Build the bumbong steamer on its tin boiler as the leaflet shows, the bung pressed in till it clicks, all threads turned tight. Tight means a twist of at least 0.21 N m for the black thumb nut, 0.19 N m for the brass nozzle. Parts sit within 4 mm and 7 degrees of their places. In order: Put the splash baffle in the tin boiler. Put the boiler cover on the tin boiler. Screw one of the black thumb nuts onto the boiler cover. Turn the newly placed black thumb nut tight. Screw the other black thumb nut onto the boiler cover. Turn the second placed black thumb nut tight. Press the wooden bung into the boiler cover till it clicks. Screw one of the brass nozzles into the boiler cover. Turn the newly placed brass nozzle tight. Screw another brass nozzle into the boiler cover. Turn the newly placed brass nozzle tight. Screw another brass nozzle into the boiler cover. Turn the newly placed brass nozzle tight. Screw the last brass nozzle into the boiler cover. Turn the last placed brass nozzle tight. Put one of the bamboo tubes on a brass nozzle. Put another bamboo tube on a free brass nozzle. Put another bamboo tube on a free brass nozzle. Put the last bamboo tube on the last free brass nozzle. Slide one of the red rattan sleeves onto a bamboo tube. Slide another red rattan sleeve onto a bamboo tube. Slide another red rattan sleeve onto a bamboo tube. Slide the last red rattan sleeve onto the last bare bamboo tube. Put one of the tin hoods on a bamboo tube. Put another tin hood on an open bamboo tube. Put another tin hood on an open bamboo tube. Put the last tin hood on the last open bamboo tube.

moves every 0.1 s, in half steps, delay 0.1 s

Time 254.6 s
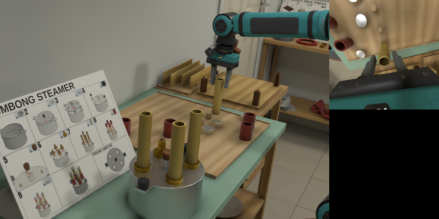C522 R563639659499600500415500553046

hold
R502498498500500500466
hold
R500494498
R500474498
R500450498
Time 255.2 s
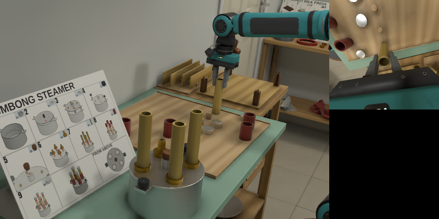C522 R563639659500600500415500553030

R499432490
R493428477
R479434442
R466442407
R454450375500498500500
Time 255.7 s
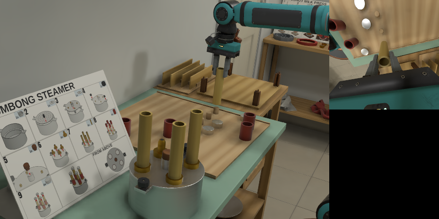C522 R560626653500600500415500553030

R448458359
R445462350
R443464348498498500500
R443466348
R443466348
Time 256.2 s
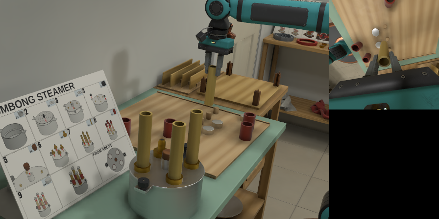C522 R548617622500600501415499552030

R443466348498498500500
R443464348498496500500
R443466348
R443466348
R443466348496498500500
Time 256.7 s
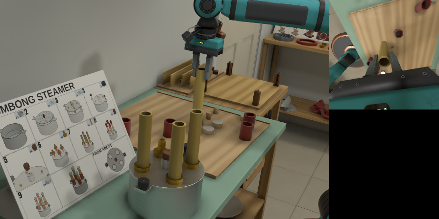C522 R535609589500600501414500550030

R443466348
R443464348498496500500
R443466348
R445466350
R445468354
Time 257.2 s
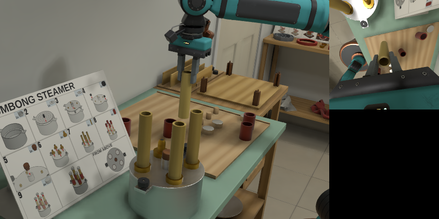C522 R522602556500600501413500549030

R451472363498498500500
R454480377
R463494398
R470508421
R482522452
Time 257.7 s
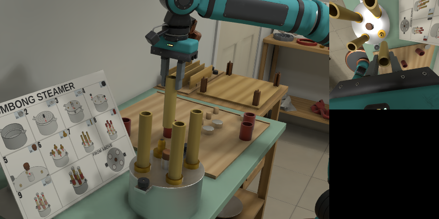C522 R511598528500600501412500548030

R493528477
R501520494498500502500
R504508498
hold
hold
